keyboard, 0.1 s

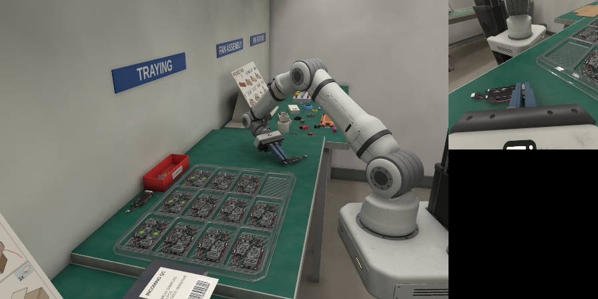R 206 511 1232, 47 49 -73, -84 0 -54, 6. Base. Camera 1410, -1 35 94, 100 3 0

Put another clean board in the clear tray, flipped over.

> x3
